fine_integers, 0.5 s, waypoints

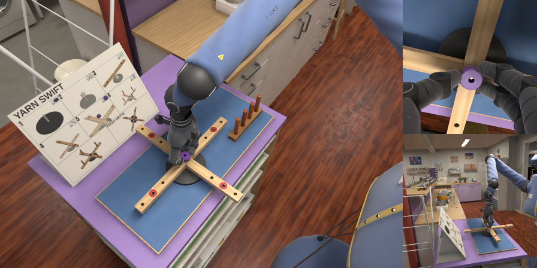R 724 125 96, 0 1 -100, 7 -100 -1, 22, tips 0 -23 176, 15 20 178, -15 24 178. Camera 408 523 908, 31 -50 -81, -85 -53 0
72357,12459,9632,-31319,-1155,-35,2227,0,-2284,17597,1517,1981,17774,-1517,2406,17763

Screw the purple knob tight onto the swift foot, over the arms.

72348,12127,9507,-27901,14330,41,727,0,-984,17196,1517,1022,17486,-1517,1435,17480
